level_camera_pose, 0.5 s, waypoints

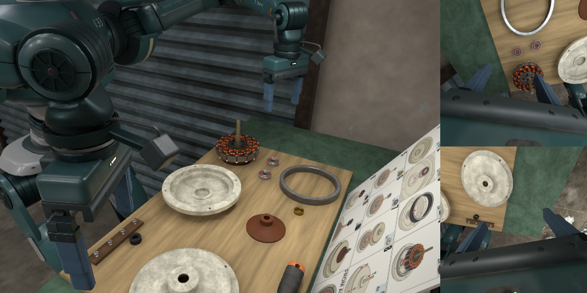R -134 279 278, -1 100 0, -9 -1 -100, 110. L 161 305 773, 0 100 0, -84 0 -54, 82. Base. Camera 1318, 0 49 87, 100 0 0
R466570319499600500491499400110 L540576443500600500416500446082 B500500500

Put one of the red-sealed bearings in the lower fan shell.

L538603440501600500413501451050
